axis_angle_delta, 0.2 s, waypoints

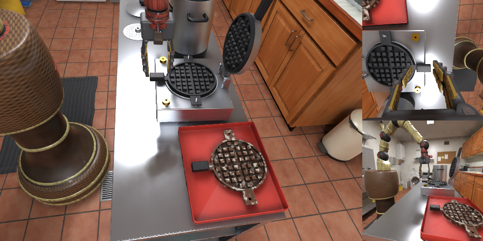R 545 -291 961, 1 1 -100, -96 26 -1, 61. Camera 361 -826 1445, 29 51 -81, 92 -39 8

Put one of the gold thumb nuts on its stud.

position: -0.3 -8.0 -1.4; rotation: -0.02 0.01 1.00 11.5; gripper: 4.8
